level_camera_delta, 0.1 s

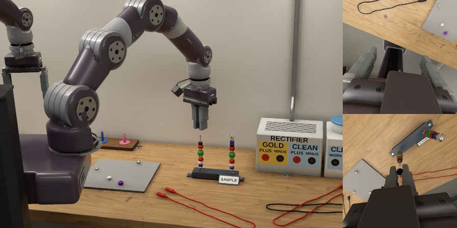R 70 644 1655, 1 100 1, 75 0 -67, 13. L -436 507 1586, 0 100 0, 100 0 -1, 94. Base. Camera 823, -1 34 94, 100 3 0

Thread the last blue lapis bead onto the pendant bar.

R500509499500500500497 L500500500500500500500 B500500500
